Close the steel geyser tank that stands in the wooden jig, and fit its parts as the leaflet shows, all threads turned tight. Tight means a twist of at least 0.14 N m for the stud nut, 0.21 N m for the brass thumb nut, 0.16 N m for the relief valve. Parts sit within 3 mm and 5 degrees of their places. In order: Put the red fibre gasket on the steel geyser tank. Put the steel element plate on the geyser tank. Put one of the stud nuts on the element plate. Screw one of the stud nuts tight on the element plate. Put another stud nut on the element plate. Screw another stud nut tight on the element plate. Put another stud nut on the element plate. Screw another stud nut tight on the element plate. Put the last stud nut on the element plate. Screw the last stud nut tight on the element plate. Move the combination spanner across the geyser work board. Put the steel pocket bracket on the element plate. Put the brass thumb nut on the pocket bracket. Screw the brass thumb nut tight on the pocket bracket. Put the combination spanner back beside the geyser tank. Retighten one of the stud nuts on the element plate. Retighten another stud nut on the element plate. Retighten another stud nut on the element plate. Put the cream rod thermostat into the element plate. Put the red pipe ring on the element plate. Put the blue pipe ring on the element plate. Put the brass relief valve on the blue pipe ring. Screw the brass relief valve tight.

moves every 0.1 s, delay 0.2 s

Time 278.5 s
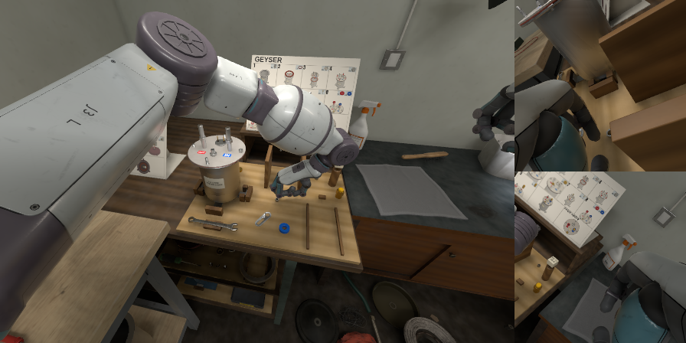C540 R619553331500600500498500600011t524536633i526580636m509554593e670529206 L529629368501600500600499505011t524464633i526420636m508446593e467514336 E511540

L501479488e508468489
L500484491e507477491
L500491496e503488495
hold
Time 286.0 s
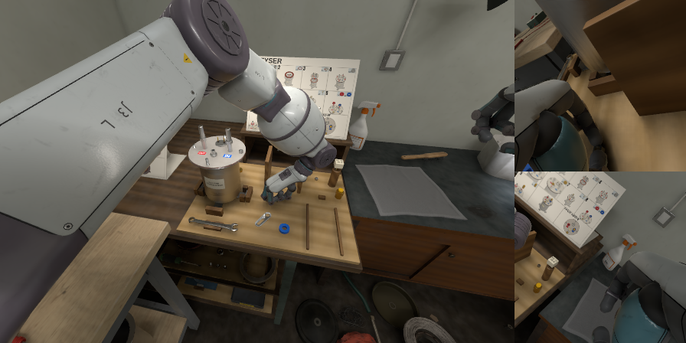C540 R619553331500600500498500600011t524536633i526580636m509554593e670529206 L520642373500600499595500531000t524458632i527430635m509446585e480511333 E511540

Lm500500496
hold
hold
L500488500m500498498
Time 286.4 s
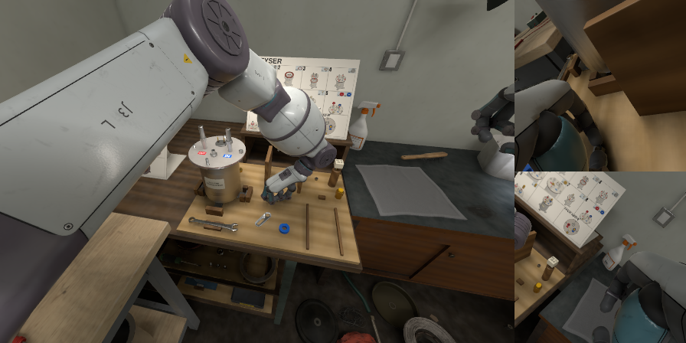C540 R619553331500600500498500600011t524536633i526580636m509554593e670529206 L520642373500600499595500531000t524458632i527430635m509446581e480511333 E511540

L499473500
L499458500
L499450498
L500444499
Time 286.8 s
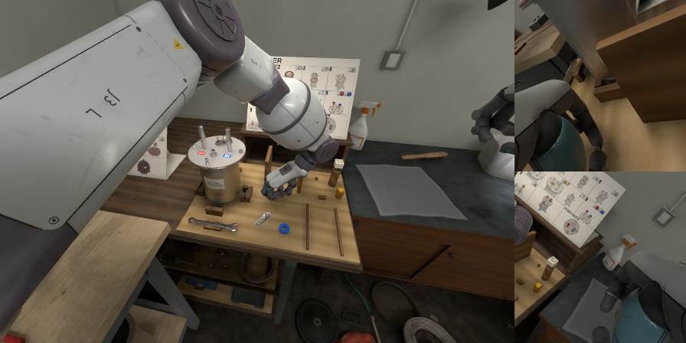C540 R619553331499600500498500600011t524536633i526580636m509554593e670529206 L519634372500600499595500530001t524458632i527430635m509444578e478507332 E511540

L500443500e482471493
L498443501e478476495
L495444503e474481497
L490446507e467488500
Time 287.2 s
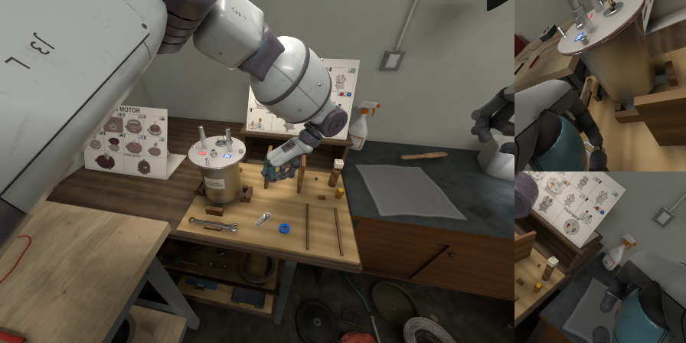C540 R619553331499600500498500600011t524536633i526580636m509554593e670529206 L519611373501600500595499530001t524458632i527430635m509444578e471494329 E511540

L486450510500501500500e467492501
L487466509500508500500
L491483506500516501500e481496500
L495491504500519501500e481502503
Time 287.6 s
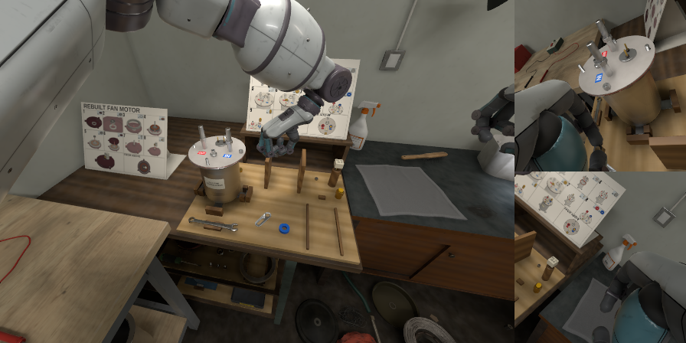C540 R619553331500600500498500600011t524536633i526580636m509554593e670529206 L515587376501600500597499526001t524458632i527430635m509444578e457485327 E511540

L495493504500519500500
L493493504500519500500
L493492504500520500500
L493491504500520500500
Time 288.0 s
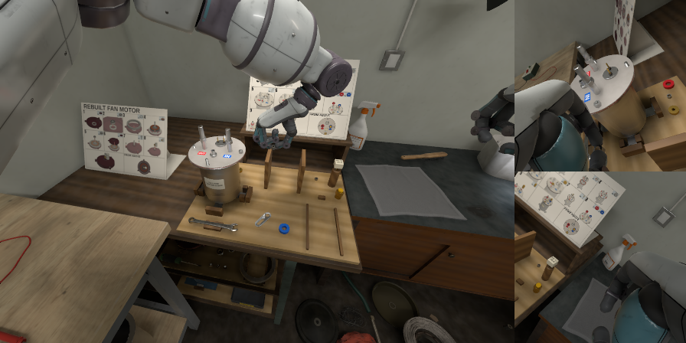C540 R619553331499600500498500600011t524536633i526580636m509554593e670529206 L512584377500600499600499498001t524458632i527430635m509444578e449485327 E511540

L493492505501519500500
L493493505501519500500
L493493505500519500500e473503500
L492493505500520500500e471506501
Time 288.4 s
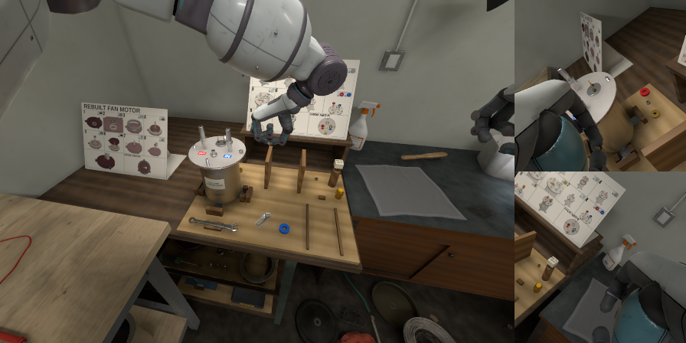C540 R619553331499600500498500600011t524536633i526580636m509554593e670529206 L509581380500600500595500469001t524458632i527430635m509444578e441481325 E511540

L491494506500519500500e468509501
L491493506501519500500e467511501
L491494505500519500500
L491494506500519500500i501507496
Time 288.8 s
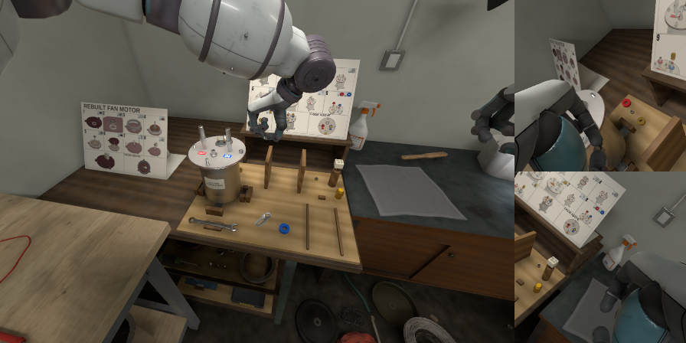C540 R619553331499600500498500600011t524536633i526580636m509554593e670529206 L506578382500600500583500444001t524458632i527430635m509444578e429485326 E511540

L491494506500520499500e469507496
L491494506500520499500e464515498
L489494507500519499500
L489495507501519499500
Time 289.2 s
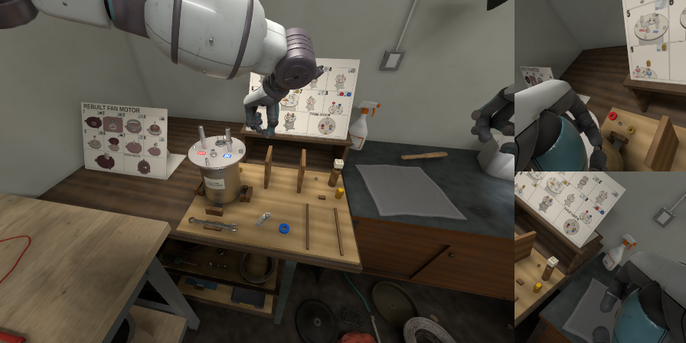C540 R619553331499600500498500600011t524536633i526580636m509554593e670529206 L502575384500600499563499422001t524458632i527430635m509444578e415488325 E511540

L491495506501518500500
L495497503500511500500
L499499501
hold
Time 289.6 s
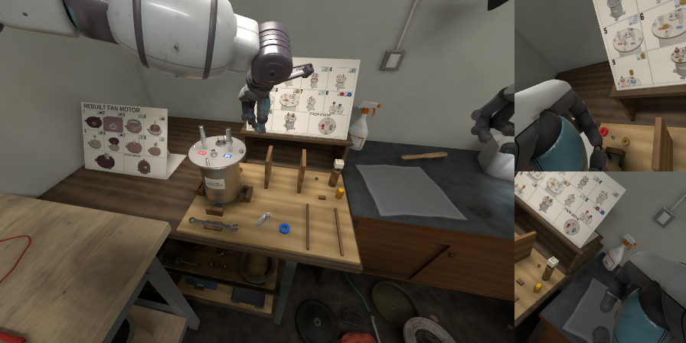C540 R619553331500600500498500600011t524536633i526580636m509554593e670529206 L499573387500600500543500410001t524458632i527430635m509444578e406490322 E511540

hold
L495498503500508500500
L491495505500516500500e476503491
L488494507500520499500e472504489
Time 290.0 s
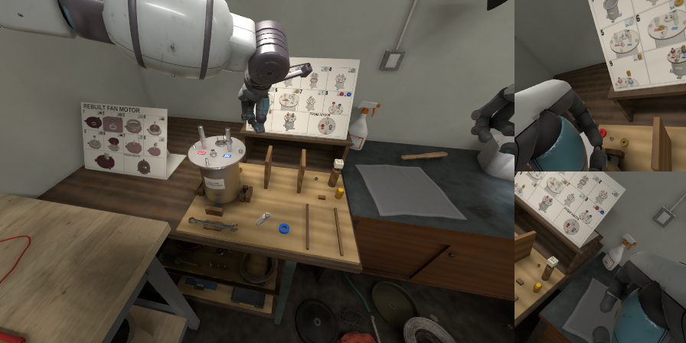C540 R619553331499600500498500600011t524536633i526580636m509554593e669529206 L498573387500600499539500408001t524458632i527430635m509444578e403491321 E511540

L489494507500520499500
L490494507500520499500
L491495507500519500500
L490495507500519500500
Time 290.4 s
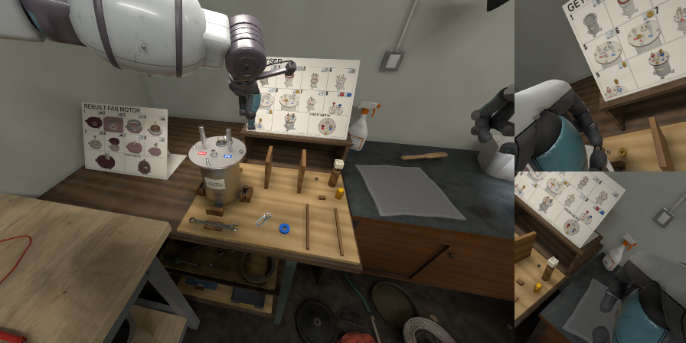C540 R619553331500600500498500600011t524536633i526580636m509554593e670529206 L494570390500600499510499401001t524458632i527430635m509444578e392494317 E511540

L490495507500520499500e477508489
L489495507500520499500
L490495506500519499500
L491496506500519499500
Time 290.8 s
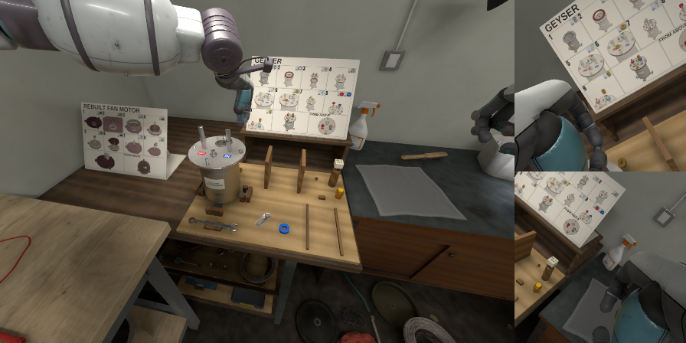C540 R619553331499600500498500600011t524536633i526580636m509554593e670529206 L489568393500600500481499402001t524458632i527430635m509444578e383497313 E511540

L491496507500519499500
L491497507500520500500
L491497506500520500500e489511496
L492498505500519500500e491508496
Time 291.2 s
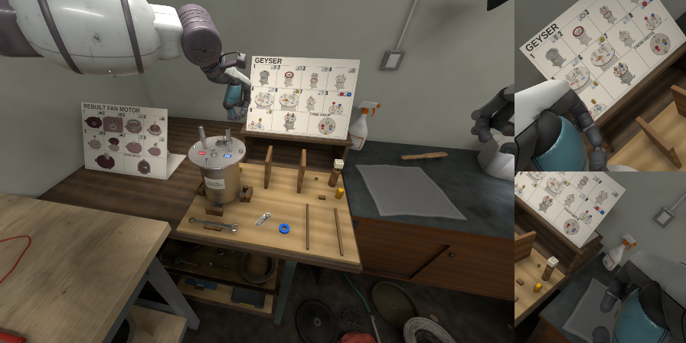C540 R619553331500600500498500600011t524536633i526580636m509554593e670529206 L486566395500600500458500409001t524458632i527430635m509444578e377501311 E511540

L492498506500519499500
L492499505500520500500
L492500505500520500500
L493500505500520500500
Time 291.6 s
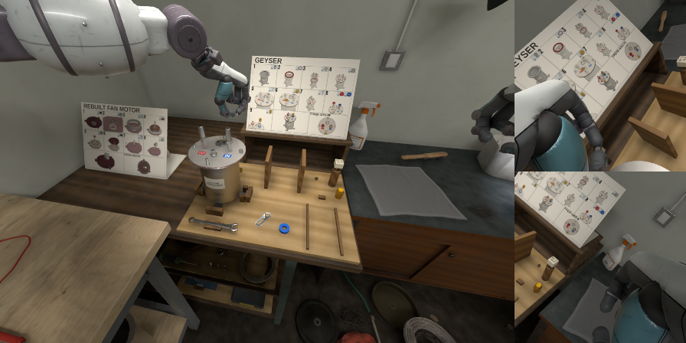C540 R619553331500600500498500600011t524536633i526580636m509554593e670529206 L483565398500600500434500425001t524458632i527430635m509444578e374506310 E511540

L494501505499519500500
L494501505499519500500e504512507
L494502504500520500500e505510507
L494502504500520500500e506512508
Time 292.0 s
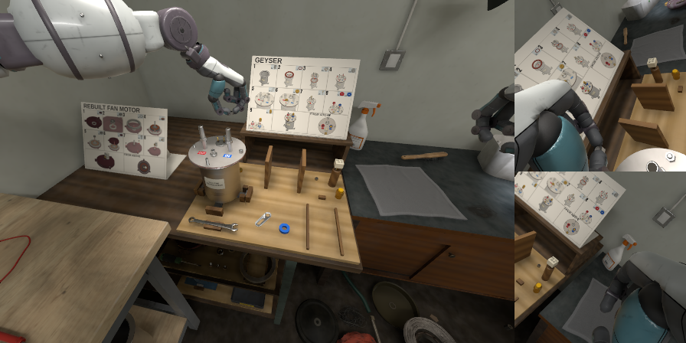C540 R619553331500600500498500600011t524536633i526580636m509554593e670529206 L479566400500600500413500450001t524458632i527430635m509444578e373514312 E511540

L494504504500519500500e508513510
L490508507500516500500e507510508
L487516510500512500500
L487527509499507500500
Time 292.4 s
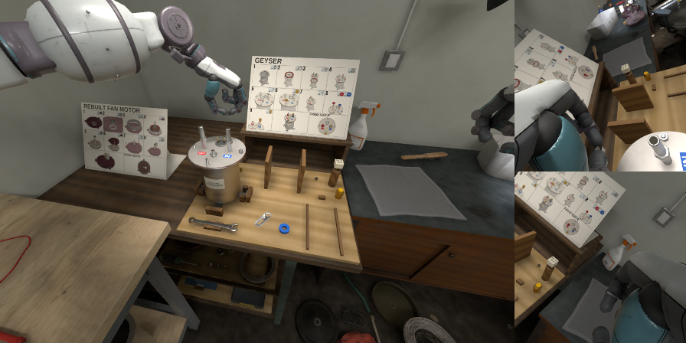C540 R619553331500600500498500600011t524536633i526580636m509554593e670529206 L476567402500600501403500475001t524458632i527430635m509444578e375518315 E511540

L491533507
L495532504t501495499
L498525502e499506501
L499514500e500501500
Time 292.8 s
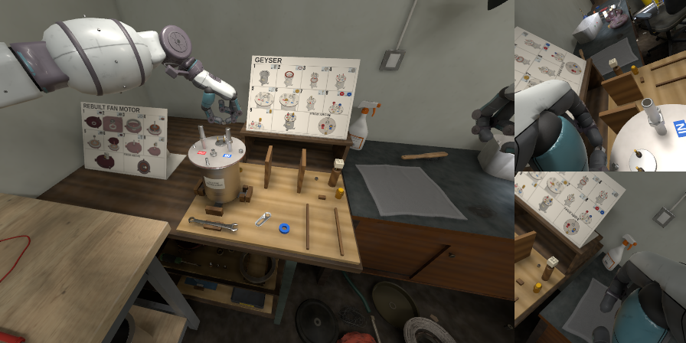C540 R619553331500600500498500600011t524536633i526580636m509554593e670529206 L472580405501600499402500481001t524458633i527430635m509444578e376525317 E511540

Le499500499
Lt501493497i501507496
hold
L500501500
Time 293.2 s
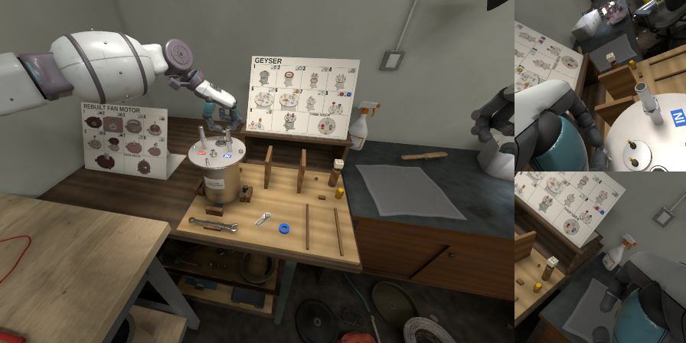C540 R619553331500600500498500600011t524536633i526580636m509554593e670529206 L472584405500600500402500481001t525458634i527431635m509444578e375526317 E511540

L500502501
L500504501
L500505501500500501500
L500504501
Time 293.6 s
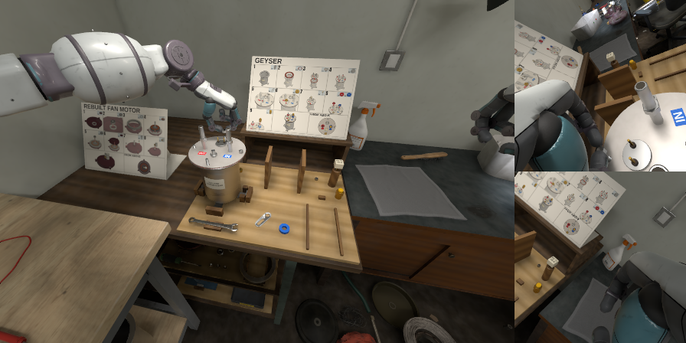C540 R619553331500600500498500600011t524536633i526580636m509554593e670529206 L472584405500600500402500481001t525458634i527431635m509444578e376526317 E511540

L500504501
L500505501
L500505500
L500505500
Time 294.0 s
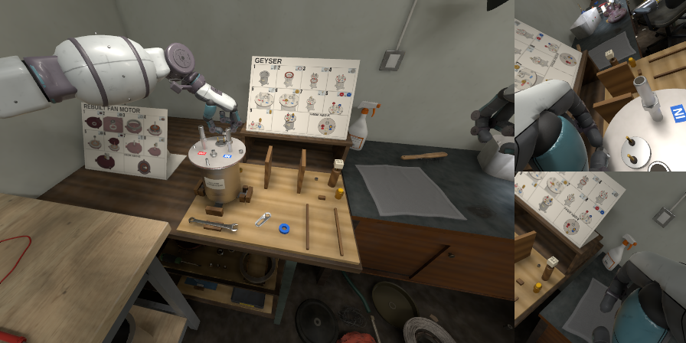C540 R619553331500600500498500600011t524536633i526580636m509554593e670529206 L472586405499600500402499481001t525458634i527431635m509444578e376527317 E511540

L500505500
L500505500
hold
hold
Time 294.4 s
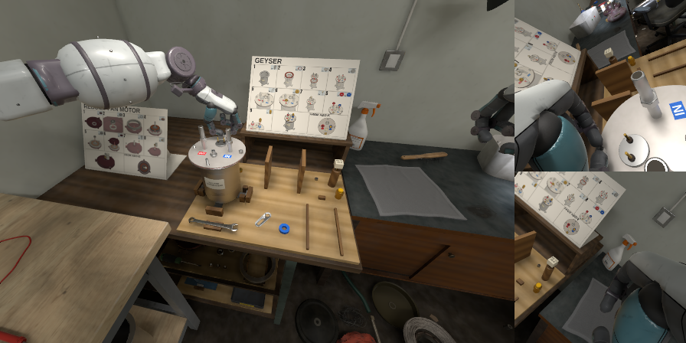C540 R619553331500600500498500600011t524536633i526580636m509554593e670529206 L472589406499600500402499481001t525458633i527431635m509444578e376528317 E511540

Lt501494498i501505497
Lt500498499i500502499
Lt500501500i500499500
hold
Lt500502500i500499500
Li500498500
Lt500504500i499497500
Li499497500
Lt500502500i499496500m500501504
Lt500499500m500501507
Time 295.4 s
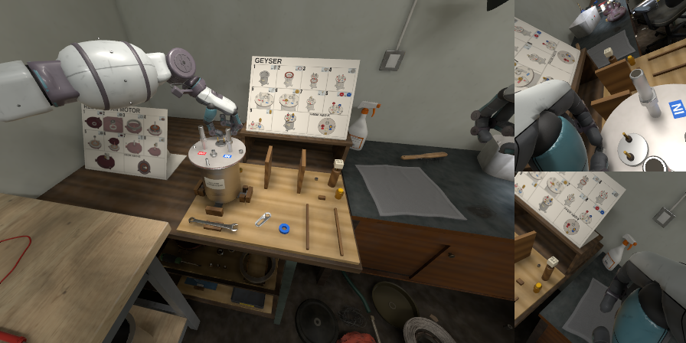C540 R619553331500600500498500600011t524536633i526580636m509554593e670529206 L472589405499600500402499481005t524461633i527428635m509444578e376528317 E511540

Lt500498500i500498500m500500507
Lt500498500m500500507
Lm500500506
L500502499m500501506
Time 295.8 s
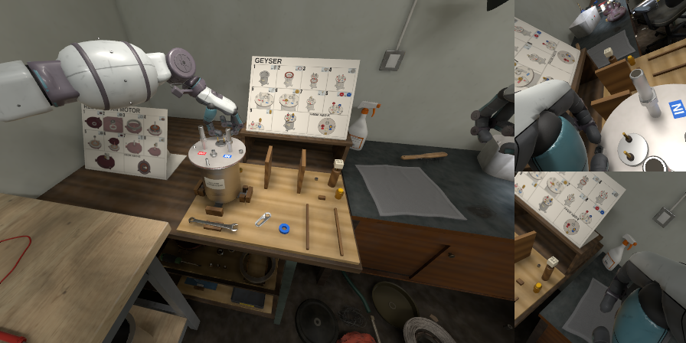C540 R619553331500600500498500600011t524536633i526580636m509554593e670529206 L472589405499600500402499481007t524461633i527424635m509445586e376528317 E511540

L500503499
L500503499
hold
hold
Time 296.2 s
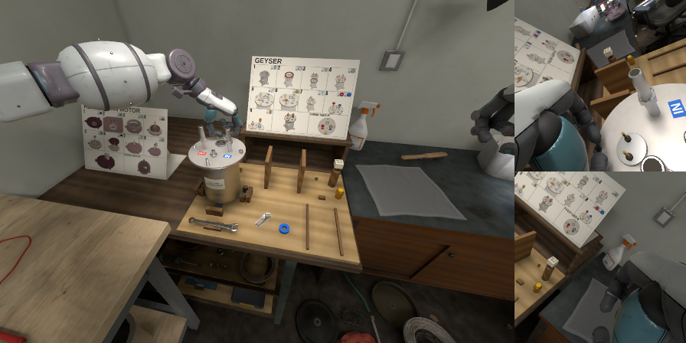C540 R619553331500600500498500600011t524536633i526580636m509554593e670529206 L472590405499600500402499481006t524461633i527424635m509446592e376529317 E511540

Lt500499500
Lt499500500i500501500
Lt499500500i500504501
Lt500501500
Lt501500500i500505500
Li501505500
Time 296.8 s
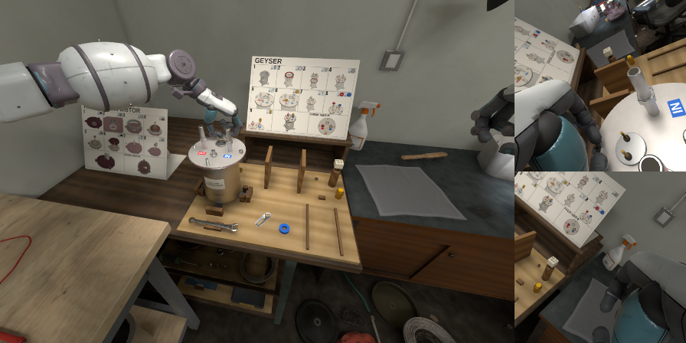C540 R619553331500600500498500600011t524536633i526580636m509554593e670529206 L472590405500600500402499481005t524461633i527427636m509446593e376529317 E511540

Li501505500
Lt500498500i500501500
Lt500496499i500502498m500500498
Lt500495498i500503497m500501496
hold
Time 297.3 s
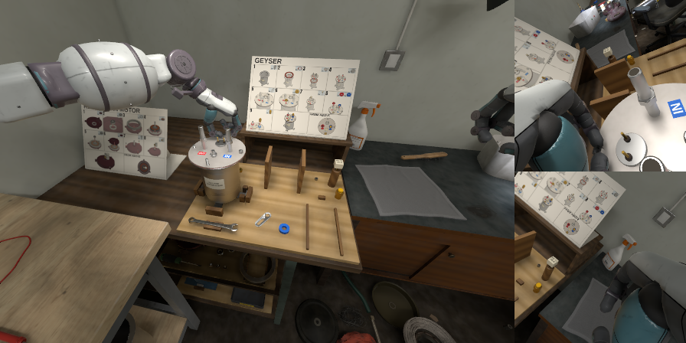C540 R619553331500600500498500600011t524536633i526580636m509554593e670529206 L472590405499600500402499481002t524461633i527430636m509446592e376529317 E511540

Lt501495498i501505498m500500496
Lm500500496
Lm500500496
Lt500495499m500500496
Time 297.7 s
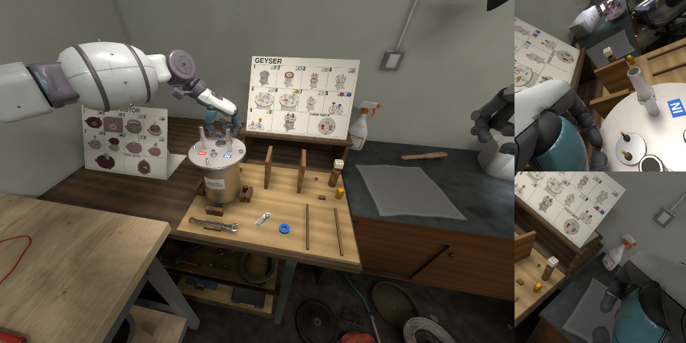C540 R619553331500600500498500600011t524536633i526580636m509554593e670529206 L472590405499600500402499481001t524460633i527430635m509446587e376529317 E511540

hold
Lm500500496
hold
hold
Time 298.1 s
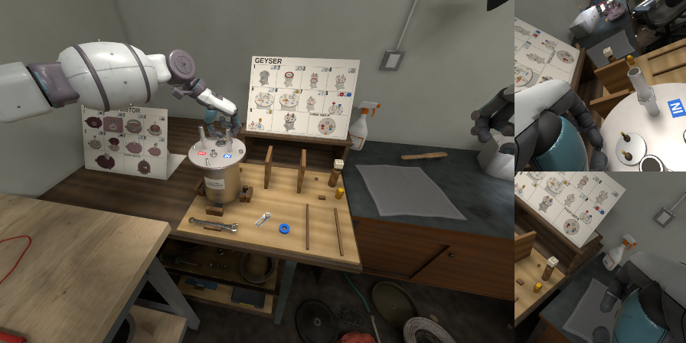C540 R619553331500600500498500600011t524536633i526580636m509554593e670529206 L472590405500600500402499481001t524459633i527430636m509446582e376529317 E511540

Lm500499498
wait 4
Lt500499499i500501499m500500502
Lt500503500i501496500m500500503
Lt500504500i501495500m500500503
Li500496500m500500503
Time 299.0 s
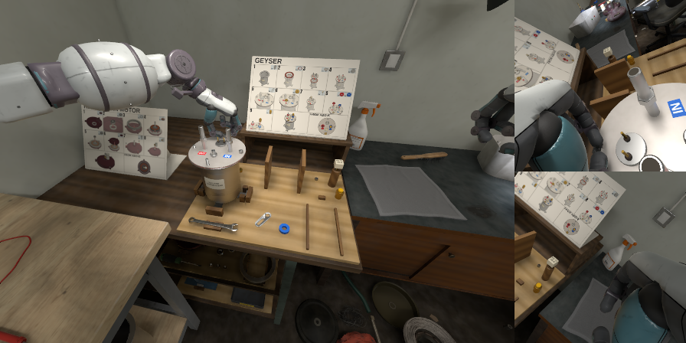C540 R619553331500600500498500600011t524536633i526580636m509554593e670529206 L472590405500600500402499481002t524460633i527430636m509445580e376529317 E511540

Lt501502500m500500503
Li498500500
Lt501500500i499501500m500500502
Lt501497500i500504500
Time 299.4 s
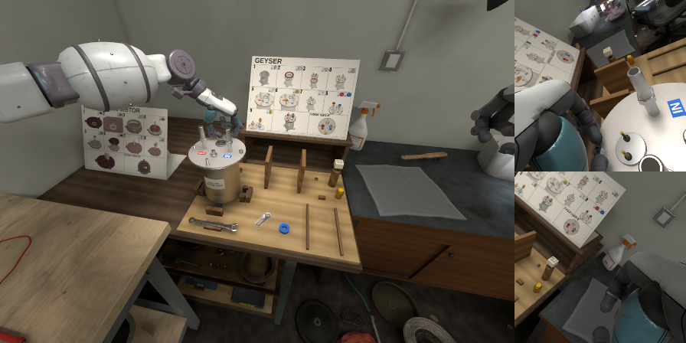C540 R619553331500600500498500600011t524536633i526580636m509554593e670529206 L472590405499600500402499481008t524463633i527425636m509445584e376529317 E511540

Lt501493499i501507499m500500502
Lt500491498i501508498
Lt499493498i501507498
hold
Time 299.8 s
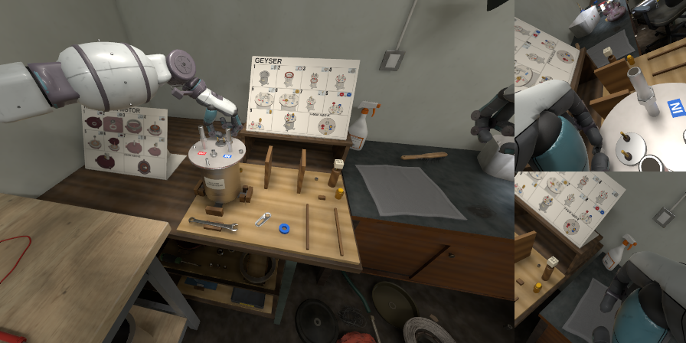C540 R619553331500600500498500600011t524536633i526580636m509554593e670529206 L472590405499600500402499481002t526460633i527430636m509445586e376529317 E511540

Lt498494498i502506497
Lt497494498i503506497
Lt496493498i504507497m500500501
Lt496492498
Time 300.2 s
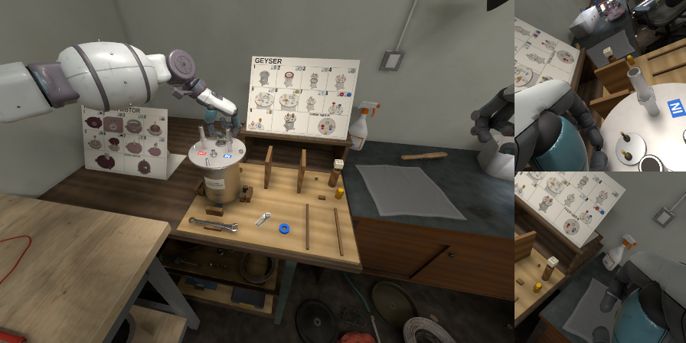C540 R619553331500600500498500600011t524536633i526580636m509554593e670529206 L472590405500600500402499481000t524459634i528431636m509445587e376529317 E511540

Lt497492498i502507497
Lt498491498i501507498
Li501507498
Lt497498500i503501500
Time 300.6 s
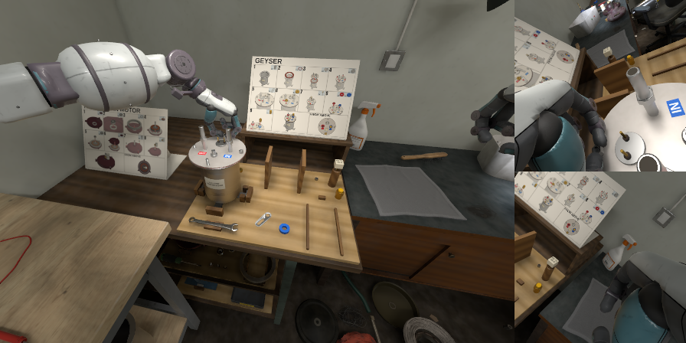C540 R619553331500600500498500600011t524536633i526580636m509554593e670529206 L471590405500600500402499481000t517457634i534434636m509445587e376529317 E511540

Lt496501500i504497500
Lt496502500i503496500
Lt500504500i500495500
Lt506505500i495494500
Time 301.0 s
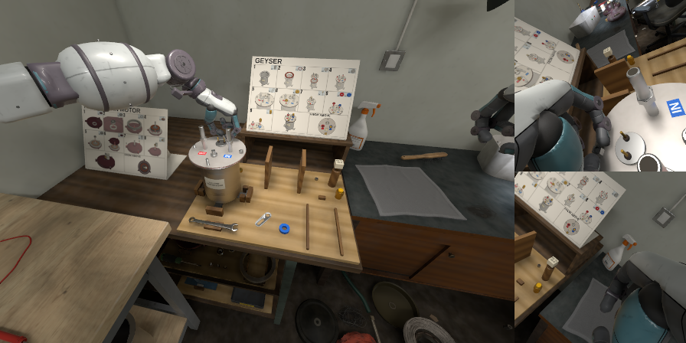C540 R619553331500600500498500600011t524536633i526580636m509554593e670529206 L472590405500600500402500481000t512457634i538433636m509445587e376529317 E511540

Lt511505500i491495500
Lt511503500i490496500
Lt507500499i494501499
Lt503496499i498505499
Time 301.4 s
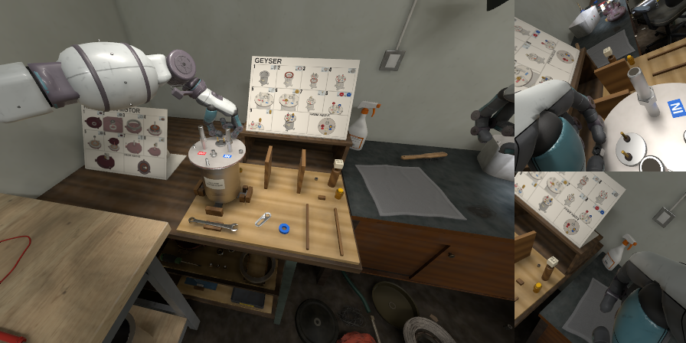C540 R619553331500600500498500600011t524536633i526580636m509554593e670529206 L472590405499600500402499481006t521462634i531426636m509445587e376529317 E511540

Lt501492498i501508498
Lt499492498i501508498
hold
Lt499494498
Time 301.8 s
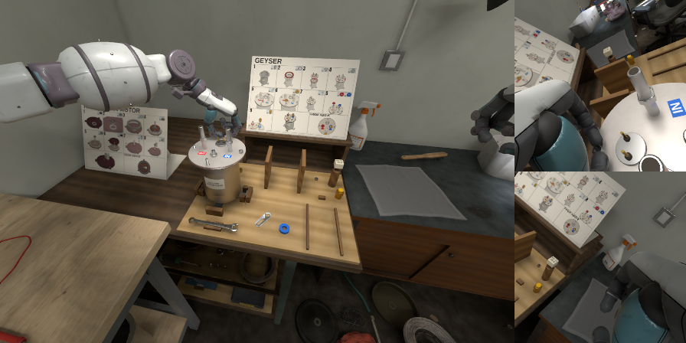C540 R619553331500600500498500600011t524536633i526580636m509554593e670529206 L472590405500600500402500481001t524459633i527430636m509445587e376529317 E511540

Lt498494498i503506497
Lt497493498
Lt496492498i504507497
Lt496492498i503508498
Lt497492498
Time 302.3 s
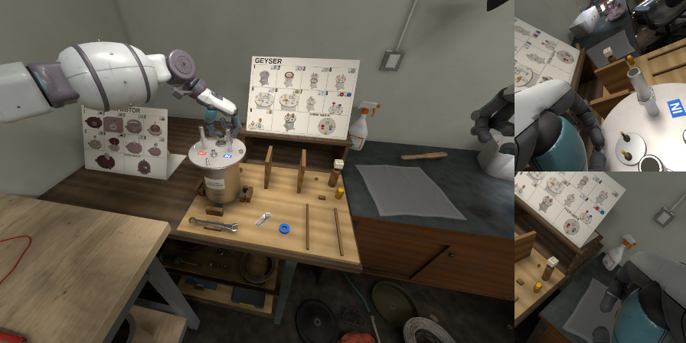C540 R619553331500600500498500600011t524536633i526580636m509554593e670529206 L472590405500600500402500481000t521458634i531431636m509445587e376529317 E511540

Lt499492498i501507497
Lt497498500i502501500
Lt496500500i503499500
Lt496502500i504496500
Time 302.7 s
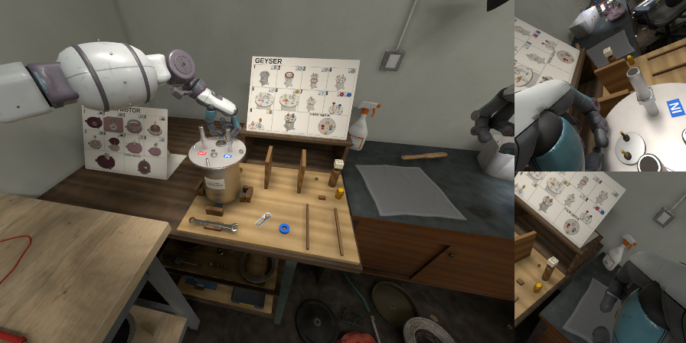C540 R619553331500600500498500600011t524536633i526580636m509554593e670529206 L471590405500600500402500481000t516456634i535435636m509445587e376529317 E511540

Lt499503500i502496500
Lt504505500i497495500
Lt509505500i491495500
Lt511504500i489496500
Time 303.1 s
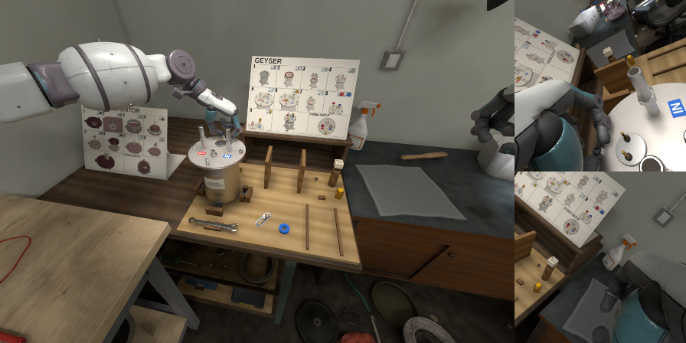C540 R619553331500600500498500600011t524536633i526580636m509554593e670529206 L472590405499600500402499481001t513459634i537430636m509445587e376529317 E511540

Lt509501499i493499499
Lt505498499i498503499
Lt502494499i500507499
Lt501492499i501508499
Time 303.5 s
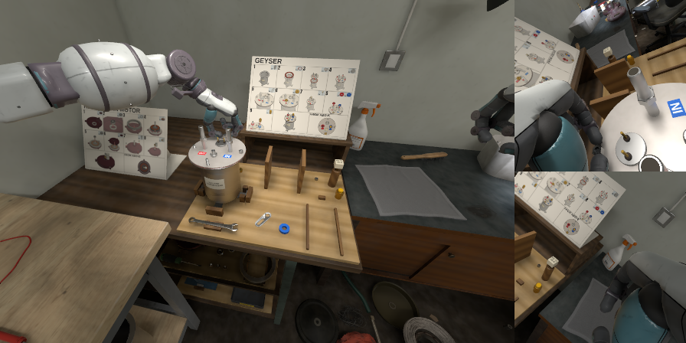C540 R619553331500600500498500600011t524536633i526580636m509554593e670529206 L472590405499600500402499481006t525462633i527427636m509445587e376529317 E511540

Lt499494499i501506498
Lt498494498
Lt498494498i502506497
Lt497494498i503506497
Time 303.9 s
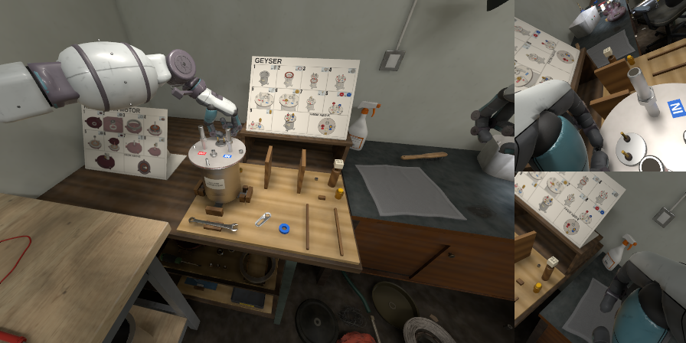C540 R619553331500600500498500600011t524536633i526580636m509554593e670529206 L472590405499600500402499481001t524459634i527431636m509445587e376529317 E511540

Lt496493498i503507497
Lt496492498i503507497
Lt497492498i502508497
Lt498492498i501508497
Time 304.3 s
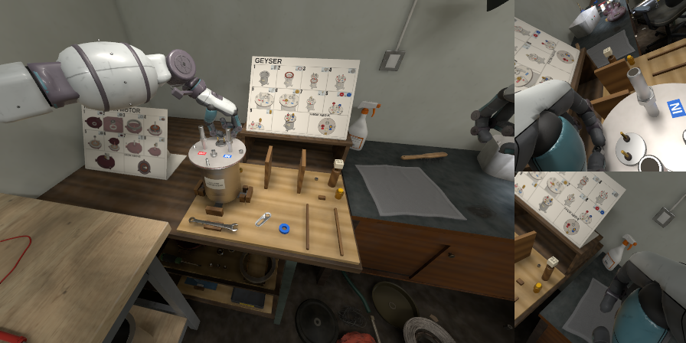C540 R619553331500600500498500600011t524536633i526580636m509554593e670529206 L472590405500600500402500481000t519458633i532432636m509445587e376529317 E511540

Lt500492498
Lt497499500i502500500
Lt496501500i504497500
Lt497502500
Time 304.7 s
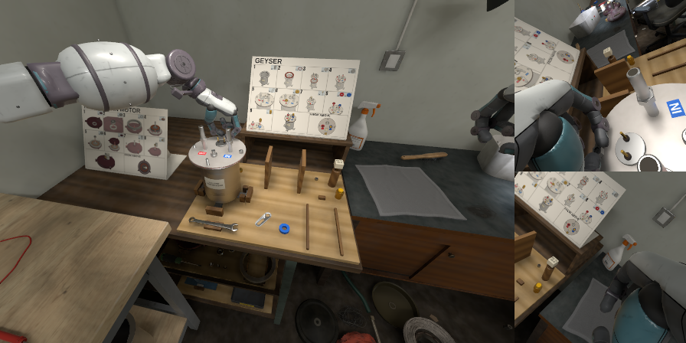C540 R619553331500600500498500600011t524536633i526580636m509554593e670529206 L472590405500600500402500481000t515456634i535434636m509445587e376529317 E511540

Lt501505500i499495500
Lt507506500i494495500
Lt511505500i490495500
Lt510502500i491498500
